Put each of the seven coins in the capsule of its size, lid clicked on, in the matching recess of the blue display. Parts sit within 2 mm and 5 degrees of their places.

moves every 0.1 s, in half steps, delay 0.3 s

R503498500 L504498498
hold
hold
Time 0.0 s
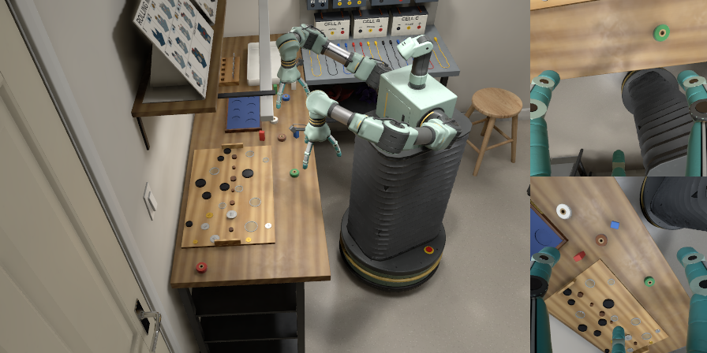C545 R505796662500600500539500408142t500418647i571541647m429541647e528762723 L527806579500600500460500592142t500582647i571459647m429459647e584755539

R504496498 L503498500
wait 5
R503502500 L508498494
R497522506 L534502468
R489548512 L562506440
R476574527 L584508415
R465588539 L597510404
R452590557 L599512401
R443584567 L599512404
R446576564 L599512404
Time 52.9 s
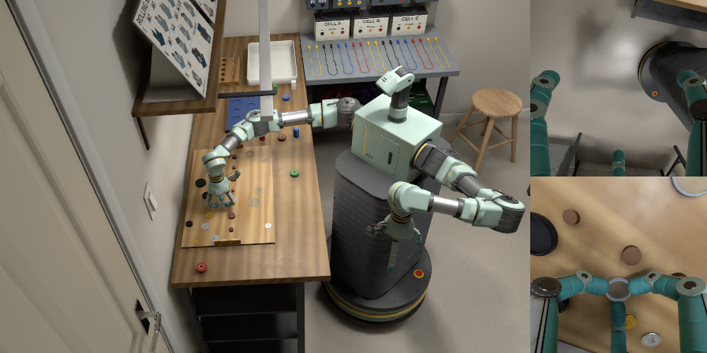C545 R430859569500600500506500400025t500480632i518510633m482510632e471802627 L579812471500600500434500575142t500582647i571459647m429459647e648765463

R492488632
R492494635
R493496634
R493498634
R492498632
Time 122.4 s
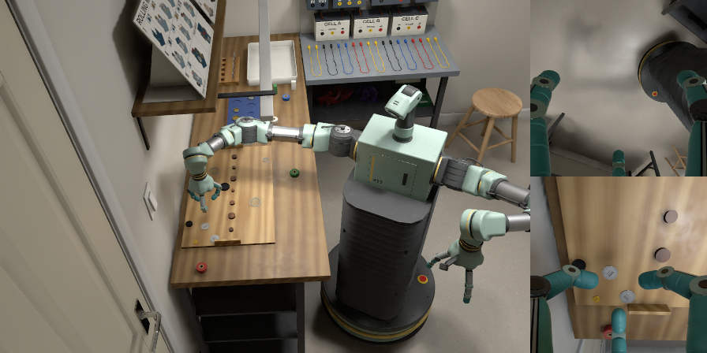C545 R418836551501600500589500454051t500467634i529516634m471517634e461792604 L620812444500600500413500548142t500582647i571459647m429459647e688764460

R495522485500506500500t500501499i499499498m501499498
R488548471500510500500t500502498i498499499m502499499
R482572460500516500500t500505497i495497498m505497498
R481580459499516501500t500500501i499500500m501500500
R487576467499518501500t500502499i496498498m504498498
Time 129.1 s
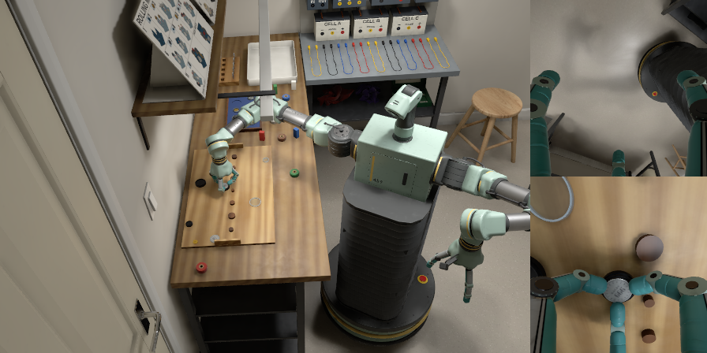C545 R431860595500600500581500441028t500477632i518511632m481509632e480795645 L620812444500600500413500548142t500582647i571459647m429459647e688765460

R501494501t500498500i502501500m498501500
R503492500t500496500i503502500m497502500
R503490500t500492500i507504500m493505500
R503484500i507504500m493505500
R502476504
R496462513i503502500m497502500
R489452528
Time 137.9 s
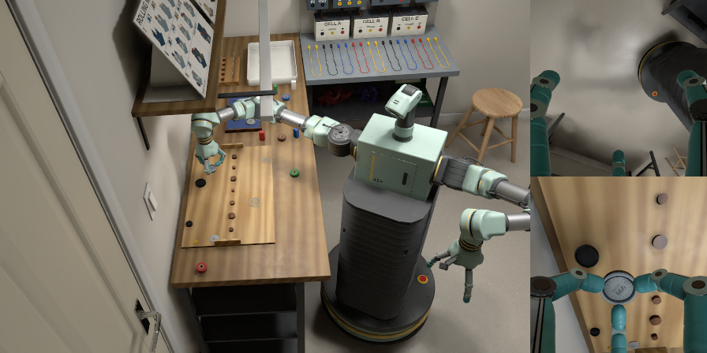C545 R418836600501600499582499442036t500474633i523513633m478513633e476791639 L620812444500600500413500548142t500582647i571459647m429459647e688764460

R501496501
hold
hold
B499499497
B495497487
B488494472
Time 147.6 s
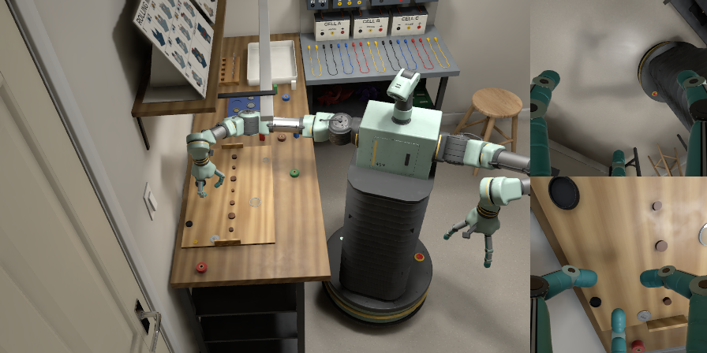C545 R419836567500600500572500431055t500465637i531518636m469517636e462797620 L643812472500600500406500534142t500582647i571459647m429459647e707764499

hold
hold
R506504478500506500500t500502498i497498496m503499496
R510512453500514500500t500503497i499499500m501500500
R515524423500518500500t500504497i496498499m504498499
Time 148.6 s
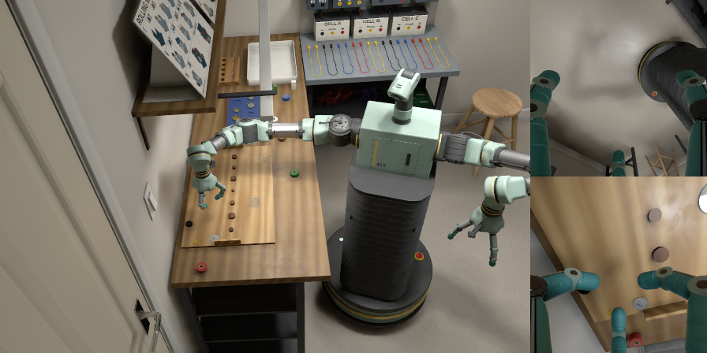C545 R421840554500600500568500427047t500468633i527516634m473516634e460799609 L645812473500600500405500532142t500582647i571459647m429459647e709764500

R518552411499522501500t500499499
R513552434499520501500t500500499
R509538463500514500500
R505520483
hold
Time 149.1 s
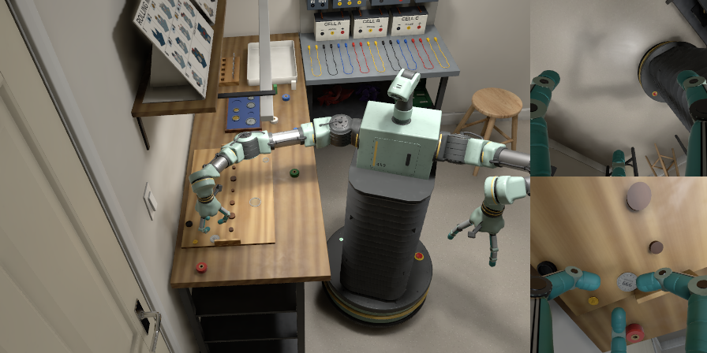C545 R424849532500600500556500417045t500469633i526515632m474515632e461802591 L645812473500600500405500532142t500582647i571459647m429459647e709764500

hold
R501498501499500501500
hold
hold
hold
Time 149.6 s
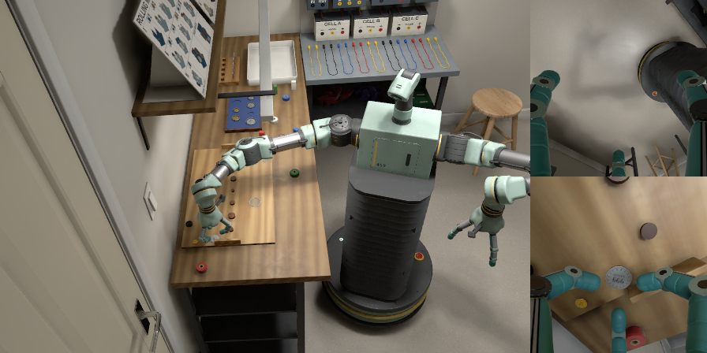C545 R425854527500600500551500414046t500469633i527515632m473515632e462804586 L645812473500600500405500532142t500582647i571459647m429459647e709764500

R503512500
R503528500
R503538500
R503536500
R501526501
R501518501
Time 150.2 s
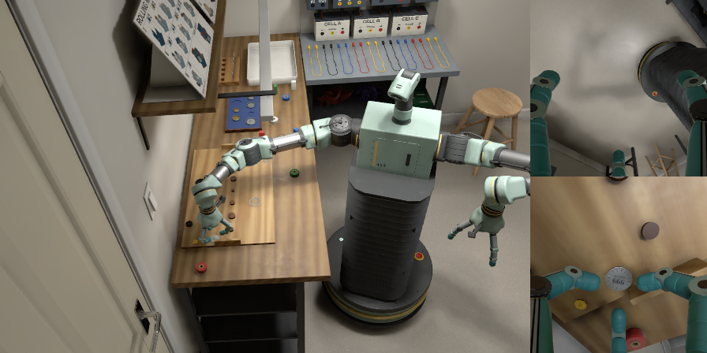C545 R425856527500600500551500414046t500469633i527515632m473515632e462805586 L645812473500600500405500532142t500582647i571459647m429459647e709764500

hold
R503504500
hold
hold
Rt500503500i497498500m503498500
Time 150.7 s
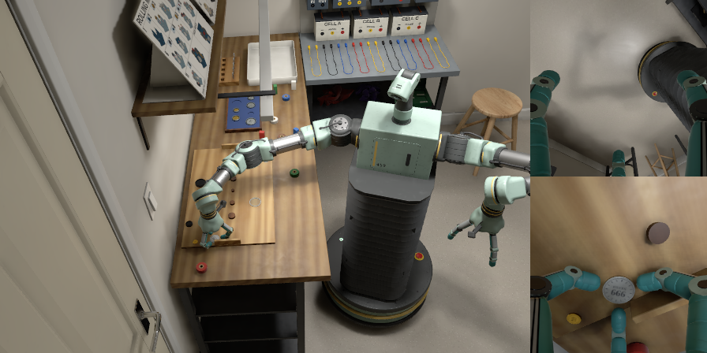C545 R425862527500600500551500414046t500469633i527515632m473515632e462808586 L645812473500600500405500532142t500582647i571459647m429459647e709764500

Ri496498500m504498500
Rt500503500
Rt500505500i496498500m504498500
Rt500505500i496498500m504498500
R503498503
Rt500498501i501500501m504498501
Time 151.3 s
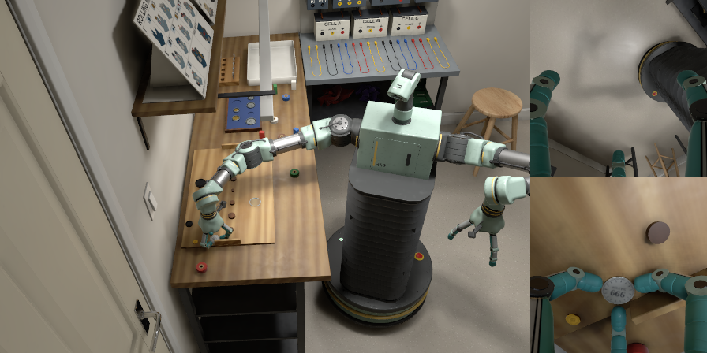C545 R425862526500600500551500414039t500472632i523513632m476514632e462808586 L645812473500600500405500532142t500582647i571459647m429459647e709764500

Rt500498500m501499500
Rt500501499i497498499m502499499
Rt500503498i495497497m503498497
hold
R500490503t500504499i495497498m504498498
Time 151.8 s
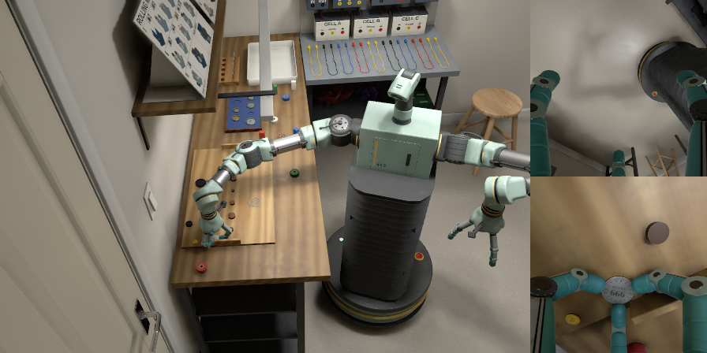C545 R425862526500600500551500414033t500474633i521512633m480511633e462808586 L645812473500600500405500532142t500582647i571459647m429459647e709764500

R500478503i494497498m505497498
R498456511
R496438526t500504498
R488434562
R478444596
R470464623
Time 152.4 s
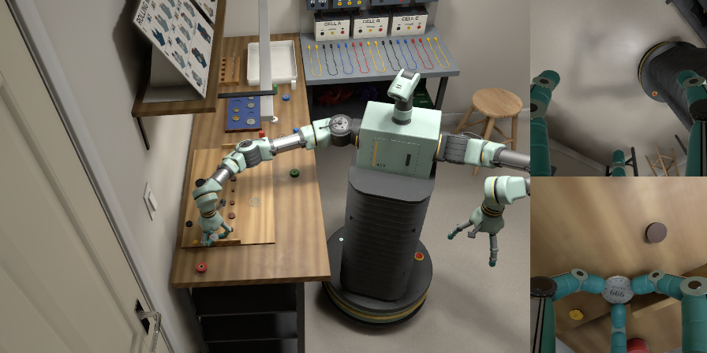C545 R425860527500600500551500414032t500475633i520512633m480511632e462807587 L645812473500600500405500532142t500582647i571459647m429459647e709764500

R465480638
R464490642
R466494644501502499500
R467496642
R467496642
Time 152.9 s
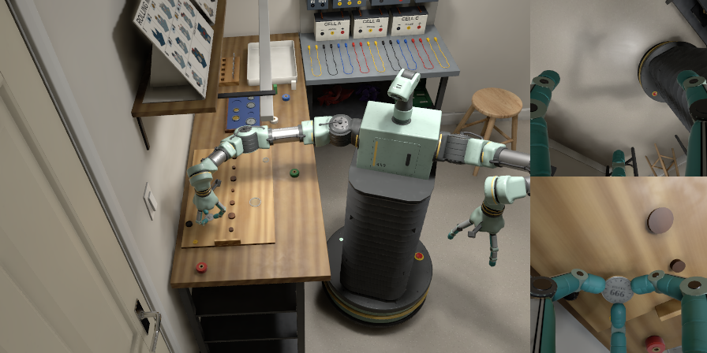C545 R419851547500600500551500414032t500475633i520512633m480511632e460802602 L645812473500600500405500532142t500582647i571459647m429459647e709764500

R466496644
R466496644
R466496644
R465496641
R472500625
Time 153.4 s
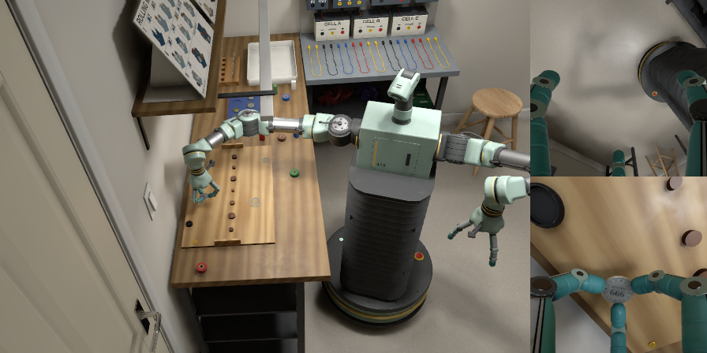C545 R412851575500600500550500413032t500475633i520512633m480511632e462797621 L645812473500600500405500532142t500582647i571459647m429459647e709764500

R477504603
R487504566
hold
R499498513
hold
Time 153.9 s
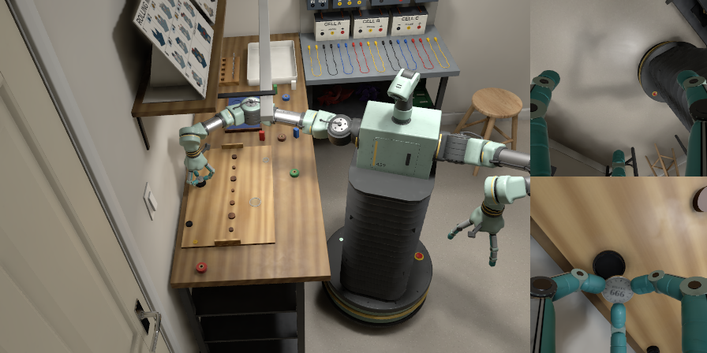C545 R405852600501600500550500413032t500475633i520512633m480511632e466792634 L645812473500600500405500532142t500582647i571459647m429459647e709764500

hold
Ri495496497m506498498
R501506501
R501524501
R501538501
R501538501
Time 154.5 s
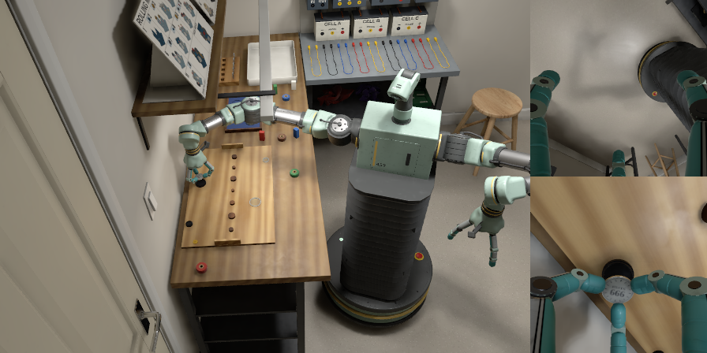C545 R405852602500600500550500413032t500475633i520512633m480511632e467791635 L645812473500600500405500532142t500582647i571459647m429459647e709764500

R503530500
R503520500499500501500
R503512500
hold
hold
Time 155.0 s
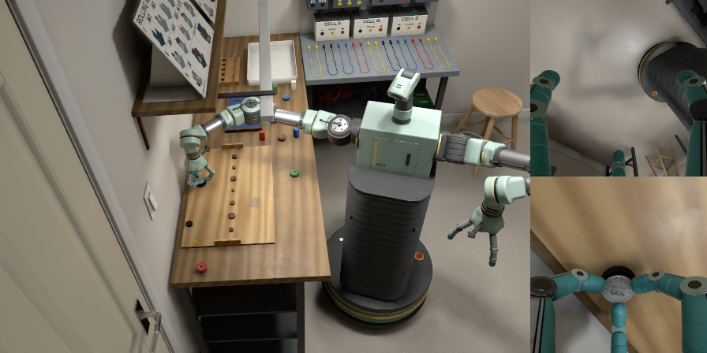C545 R404858602501600501550500413031t500475633i521512633m481511633e466792634 L645812473500600500405500532142t500582647i571459647m429459647e709764500

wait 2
Rt500502499i497498499m502499499
R501498501t500499500i499500500m500500501
R501496501t500498500i501501500m499501500
R501494501t500497500i503502500m497502500
Rt500496500i504502500m496502500
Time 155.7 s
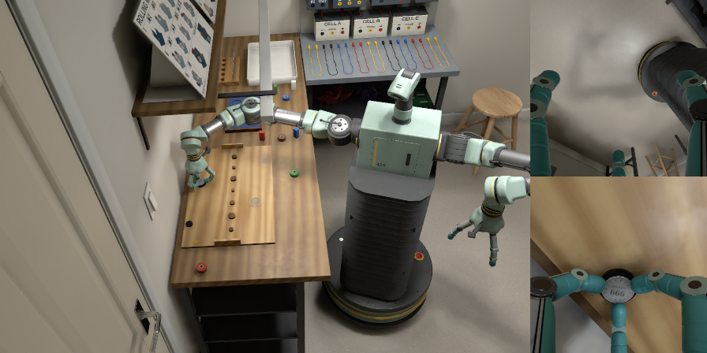C545 R404860602500600500550500413032t500475633i521512633m481511633e466793634 L645812473500600500405500532142t500582647i571459647m429459647e709764500

R504490501t500494501i507504501m491505501
R504484501t500494502i507504502m492504502
R506474500i505503502m494503502
R517460493
R533450484
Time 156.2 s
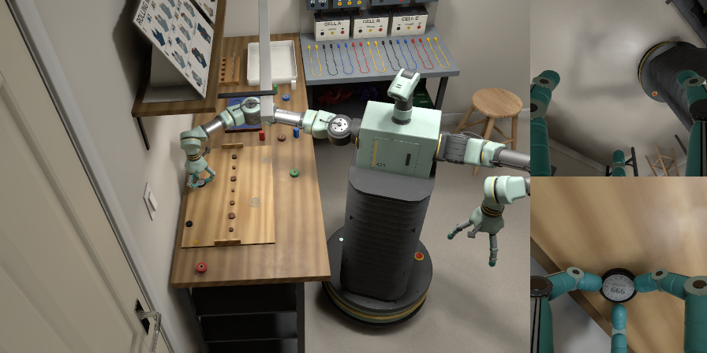C545 R404860602500600500550500413041t500470633i525514633m477514633e466792635 L645812473500600500405500532142t500582647i571459647m429459647e709764500

R565454467e516486536
R594466452
R616480443
R625490438
R630496436
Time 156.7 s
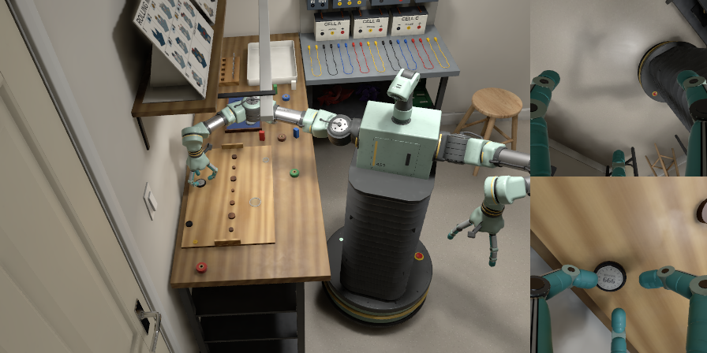C545 R408853600500600500550500413052t500466635i530517635m471517635e468790638 L645812473500600500405500532142t500582647i571459647m429459647e709764500

R631498435
R631498435e502508504
R631498435
R629498433
R627500436
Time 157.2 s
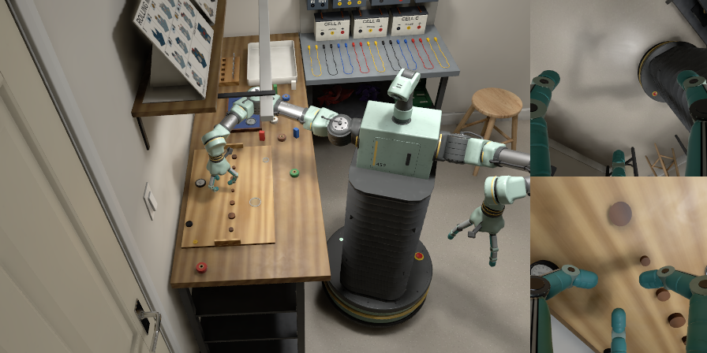C545 R432851588499600500550501413052t500466635i530517635m471517635e472788646 L645812473500600500405500532142t500582647i571459647m429459647e709764500

R609508444
R590514457
R557514473
R530508487
hold
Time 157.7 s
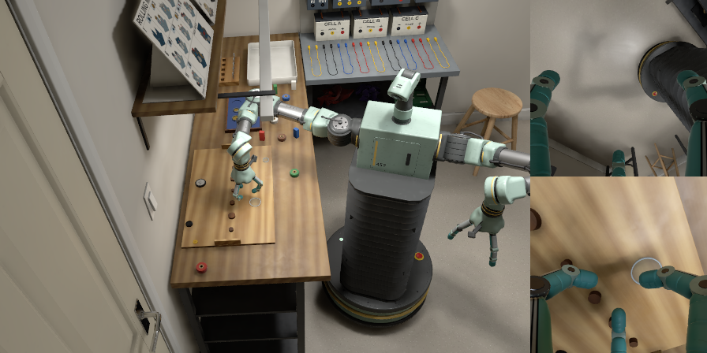C545 R454851576499600500550501413052t500466635i530517635m471517635e471790644 L645812473500600500405500532142t500582647i571459647m429459647e709764500

hold
hold
hold
R503514500
R504532501
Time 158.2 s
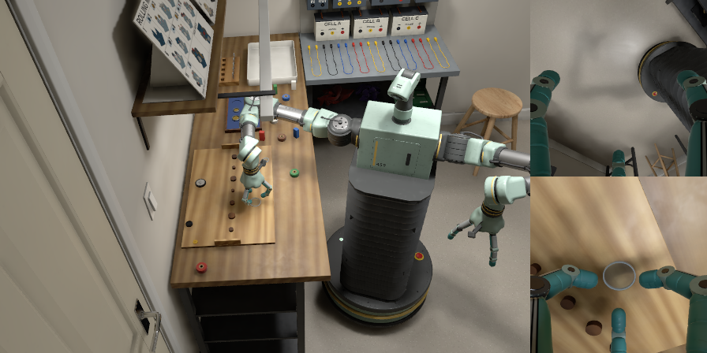C545 R463854571500600500550500413052t500466635i530517635m471517635e470791641 L645812473500600500405500532142t500582647i571459647m429459647e709764500

R504540501
R503536503
R501524501
R501516501
hold
hold
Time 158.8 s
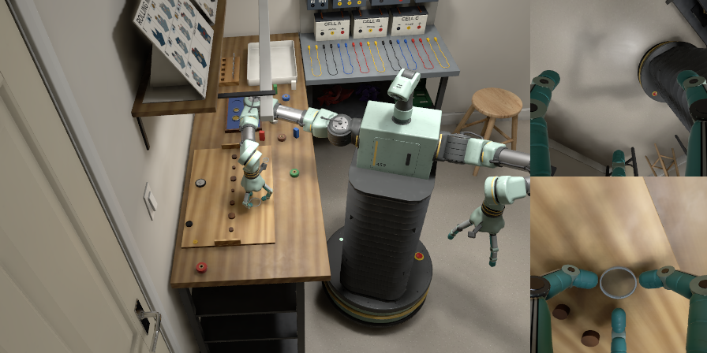C545 R464858571500600500550500413052t500466635i530517635m471517635e469791641 L645812473500600500405500532142t500582647i571459647m429459647e709764500

hold
hold
Rt500507498i495498498m504498498
hold
Rt500505498i496498498
Rt500501499i497498499m503498499
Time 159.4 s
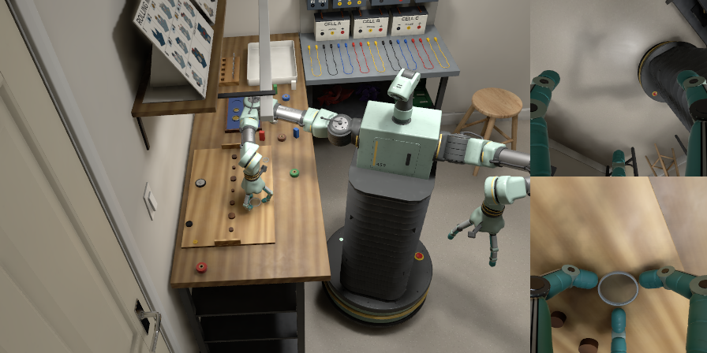C545 R464861571500600500550500413052t500466635i530517635m471517635e469791641 L645812473500600500405500532142t500582647i571459647m429459647e709764500

Rt500499500i495497500m505497500
Rt500497501m505497500
Rt500503500i498499499m502499499
Rt500507498i495498497m505498497
hold
R501496501i494496496m506496496
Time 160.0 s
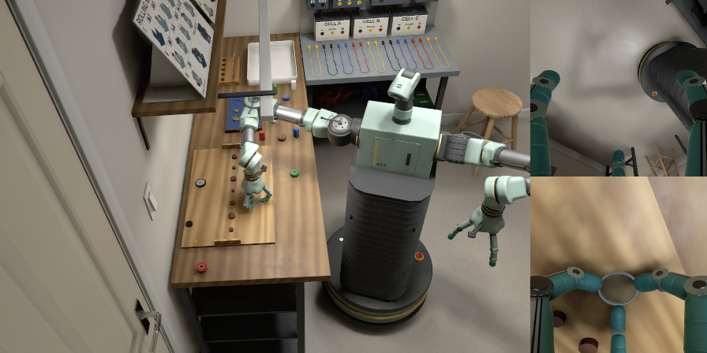C545 R464861571500600500550500413040t500471633i524513634m476513634e469791641 L645812473500600500405500532142t500582647i571459647m429459647e709764500

R501492501t500506497
R501486501i493495496m507495496
R496470504t500507497
R485452511
R460442523
R429448541e513490522
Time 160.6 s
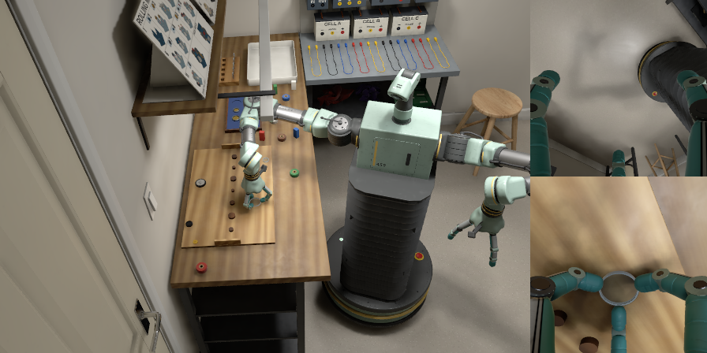C545 R464861571500600500550500413040t500472633i524514633m476514633e469791641 L645812473500600500405500532142t500582647i571459647m429459647e709764500

R400462555e513494522
R383478565
R376490569
R375496571t500508496i492495495
R375496571t500507496i493496496
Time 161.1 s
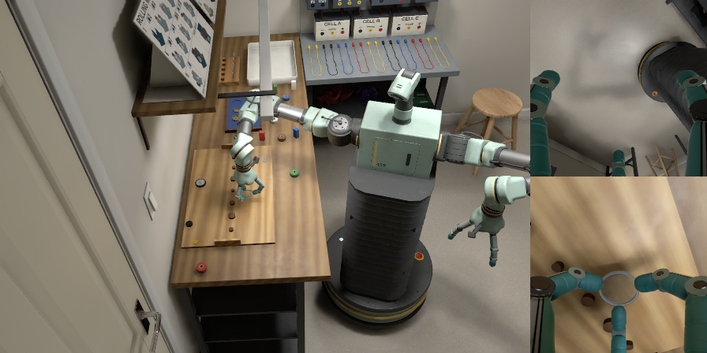C545 R454852576500600500550500413040t500472633i524514633m476514633e471789644 L645812473500600500405500532142t500582647i571459647m429459647e709764500

R374496569t500508496i492495496m508495496
R374496569i491494495m509494495
R374498569t500509495i490494494m510494494
R382500566
R401506557m510494495
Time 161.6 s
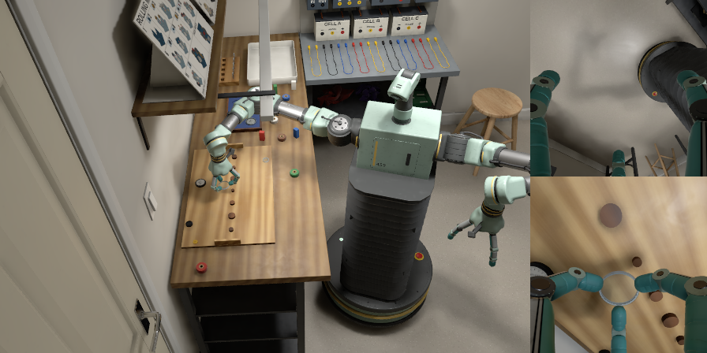C545 R429851589501600500550499413040t500472633i524514633m476514633e472788645 L645812473500600500405500532142t500582647i571459647m429459647e709764500

R429506541
R460504523
R484500512
Rt500507496i493495496m507496496
hold
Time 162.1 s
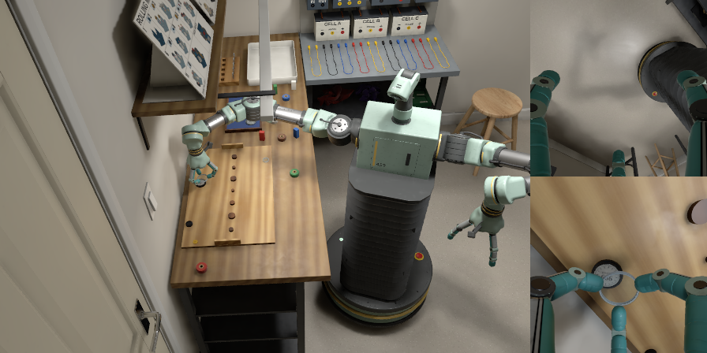C545 R408852601501600500550499413040t500472633i524515633m476514633e467790637 L645812473500600500405500532142t500582647i571459647m429459647e709764500

hold
R501512501t500507497m507495496
R501526501
R501534501
R501530501
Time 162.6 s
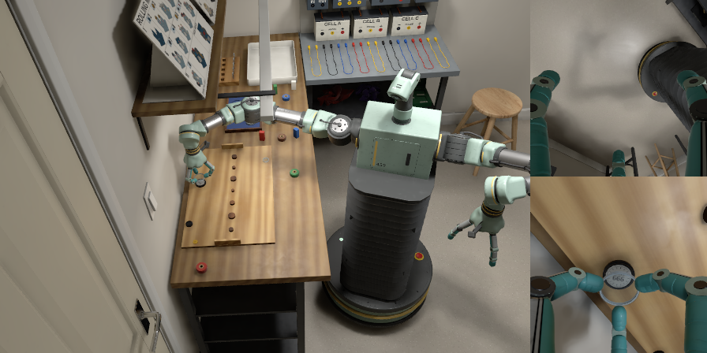C545 R404852603500600500550500413040t500473633i524515633m476515633e467791635 L645812473500600500405500532142t500582647i571459647m429459647e709764500

R501522501
R503516500
R503514503
R503514503
R503516503
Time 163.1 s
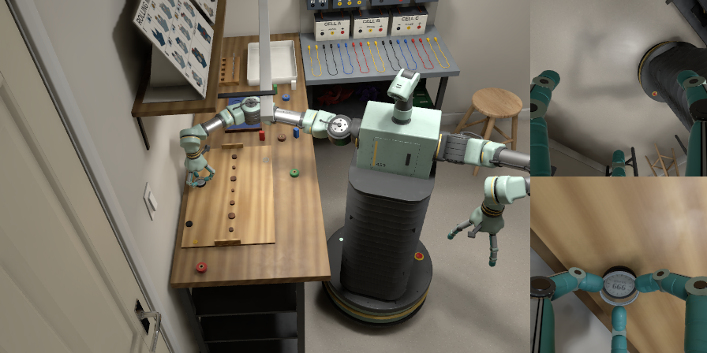C545 R404858603500600500550500413040t500473633i524515633m476515633e467792635 L645812473500600500405500532142t500582647i571459647m429459647e709764500

R501520501t500507496i492495496m508495496
R503520500t500508496i491494496m509494496
Rt500509496
R503516500501500499500t500509497i491493495m510494495
hold
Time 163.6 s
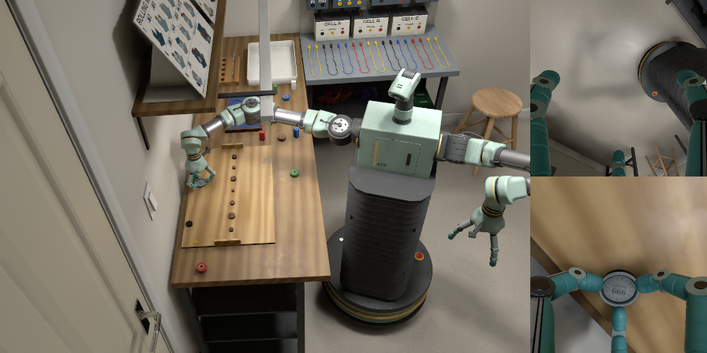C545 R404860603500600500550500413040t500473633i524515632m475515633e466792635 L645812473500600500405500532142t500582647i571459647m429459647e709764500

Ri491493496
hold
R501510501
R501500501
R501492501
R501488501
R501482501
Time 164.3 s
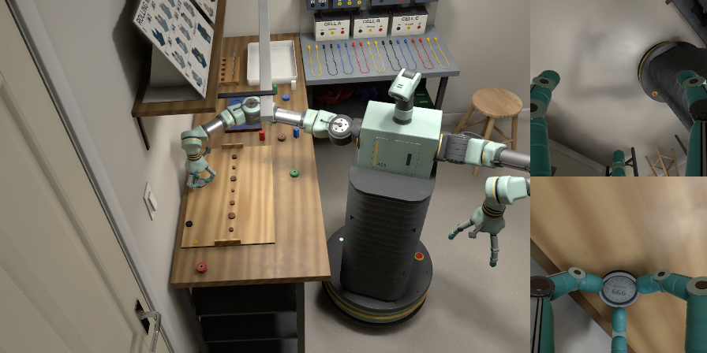C545 R404860603499600500549500413041t500473632i524515632m475515632e466792635 L646812473500600500405500532142t500582647i571459647m429459647e709764500

R503474500
R504462501500502500500t500507496i491494495m508494496e499504501
R506448500500504500500t500506497i492495496m506495497
R507430498500506500500
R514412496500508500500
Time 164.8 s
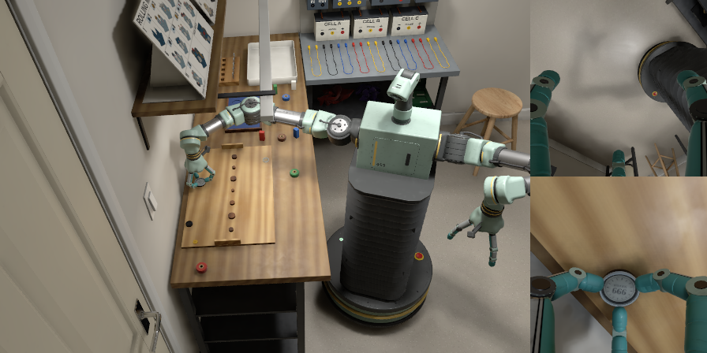C545 R404858603500600500550500413040t500473633i524515633m476515632e467792635 L645812473500600500405500532142t500582647i571459647m429459647e709764500

R531404493500508500500m507495497
R550408489501510499500
R564426482501508499500
R570452482501510499500t500507496m508494496
R559474485t500508496i491494495m509494496
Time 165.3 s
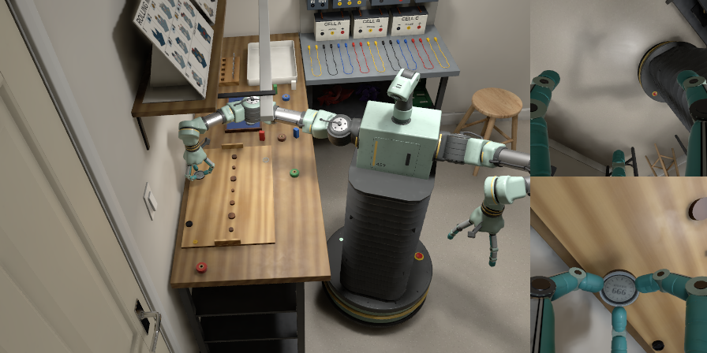C545 R405847602500600500547500412040t500473633i524515633m476515632e467790636 L645812473500600500405500532142t500582647i571459647m429459647e709764500

R538488491t500507496i492495495m508494496
R520494496499502499500t500506497i493495496m507495497
hold
R504498501
hold
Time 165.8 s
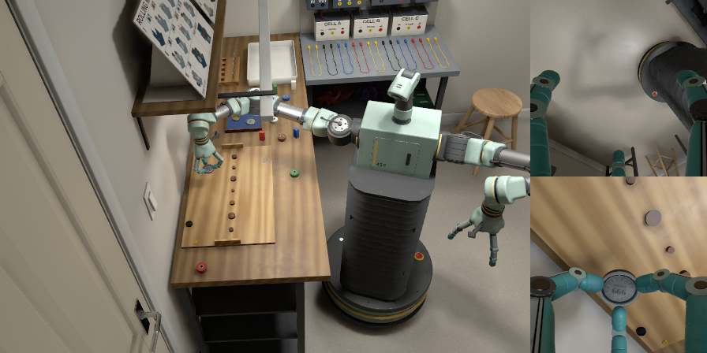C545 R417836599500600501541501409040t500473633i524515633m476515633e471786643 L645812473500600500405500532142t500582647i571459647m429459647e709764500

hold
B495498493
B487493480
B478489464
B469485450
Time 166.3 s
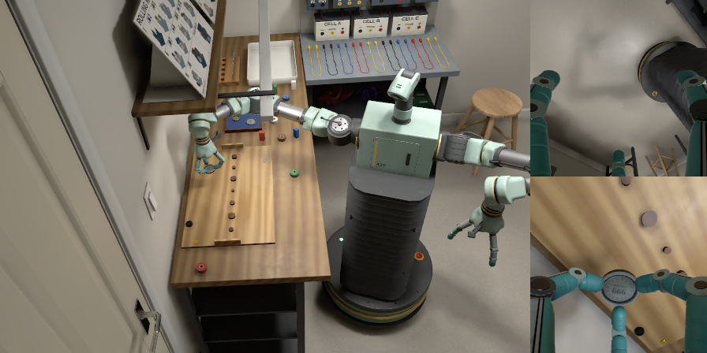C545 R418836599501600501541500409040t500473633i524515633m476515633e471786643 L645812473500600500405500533142t500582647i571459647m429459647e709764500

B461482439
B456479431
B453478425
B452478423
B452479424
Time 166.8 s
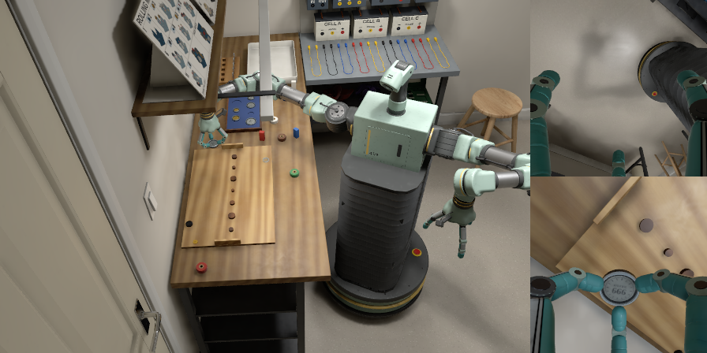C545 R419836638501600501528500404040t500473633i524515633m476515633e478786675 L627812482500600500411500545142t500582647i571459647m429459647e694764501

B456480429
B461482437
B468485448
B476488461
B485492476
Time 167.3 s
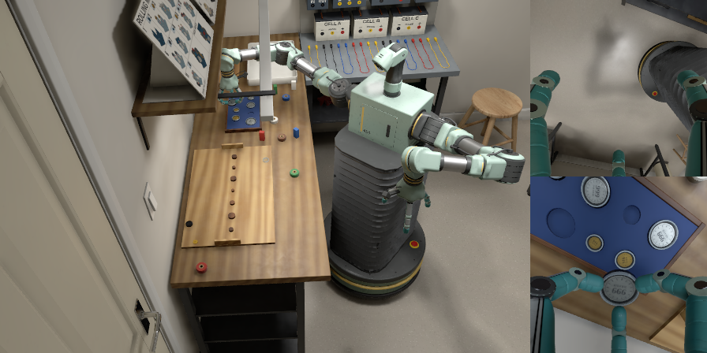C545 R439836719501600500499500400040t500473633i524515633m476515633e503786732 L594811510500600500427500569142t500582647i571459647m429459647e666764507

hold
hold
hold
hold
hold
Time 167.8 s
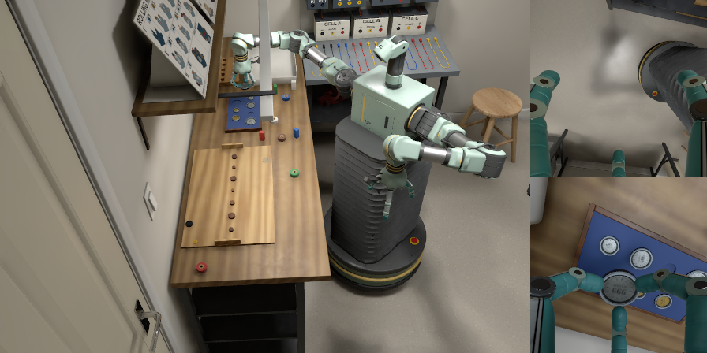C545 R451836745501600499490500401040t500473633i524515633m476515633e519786756 L585811522500600500435500576142t500582647i571459647m429459647e653764513

hold
hold
hold
hold
hold
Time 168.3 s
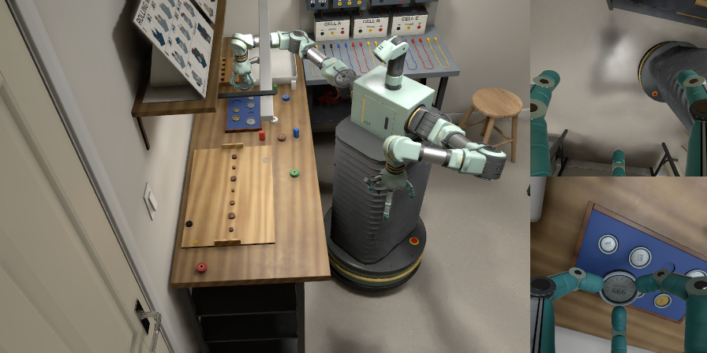C545 R451836744501600500490500401040t500473633i524515633m476515633e519786756 L585812521500600500435500576142t500582647i571459647m429459647e653764513

R482516500500504500500
R459538498500506500500
R442558496501508501500
R439566494501510501500
R450562493500510503500t500507497m508494496
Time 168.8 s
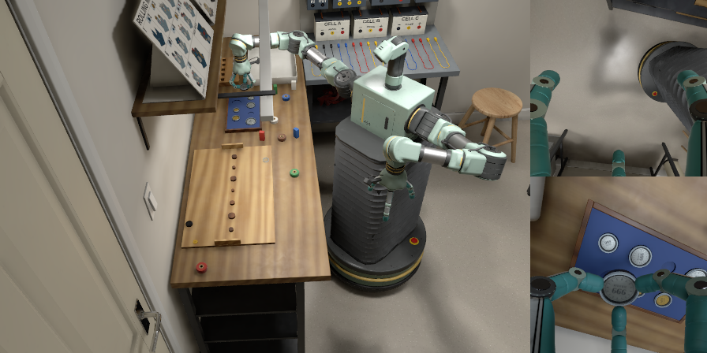C545 R450837744501600500489500401040t500473633i524515633m476515633e519787755 L585812521500600500434500576142t500582647i571459647m429459647e653764513

R466554496500510503500t500508496i492495496m509494495
R483534498i491494495m510493494
Ri492495496m509494495
Rt500506497i493496497m507495496
R501498499
